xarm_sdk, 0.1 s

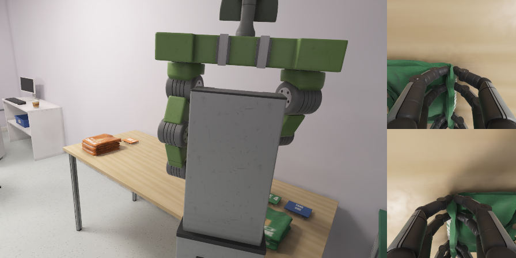R 485 44 20, -7 -7 -100, -48 -87 9, 0, tips 19 -4 147, 18 11 147, -18 14 145, -18 -6 146. L 371 106 19, -1 -9 -100, 48 87 -9, 4, tips 18 8 146, 18 -12 146, -18 -11 145, -18 9 146. Base. Camera -764 -13 733, 94 19 -29, 21 -97 6
right.set_servo_cartesian([485.4, 43.5, 20.0, 174.8, 1.6, -28.7])
right.set_gripper_position(0)
right.move_thumb(18.9, -4.4, 147.2)
right.move_index(18.4, 11.0, 147.2)
right.move_middle(-18.4, 14.2, 145.5)
right.move_ring(-18.4, -5.6, 145.6)
left.set_servo_cartesian([370.7, 105.7, 19.2, -174.9, 1.9, 151.0])
left.set_gripper_position(27)
left.move_thumb(18.4, 8.1, 146.4)
left.move_index(18.4, -11.9, 145.7)
left.move_middle(-18.4, -11.0, 145.4)
left.move_ring(-18.4, 9.1, 146.3)
base.move(0.0, 0.0, 0.0)

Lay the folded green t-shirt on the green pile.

right.set_servo_cartesian([484.2, 42.4, 15.0, 174.8, 1.6, -28.8])
right.move_thumb(17.9, 22.3, 130.3)
right.move_index(18.4, -27.0, 122.2)
right.move_middle(-18.4, -20.8, 125.5)
right.move_ring(-18.4, 28.4, 122.6)
left.set_servo_cartesian([369.3, 106.0, 14.9, -174.9, 1.6, 151.1])
left.set_gripper_position(0)
left.move_thumb(18.0, -17.7, 131.0)
left.move_index(18.4, 23.6, 124.4)
left.move_middle(-18.4, 22.0, 125.4)
left.move_ring(-18.4, -26.6, 122.6)
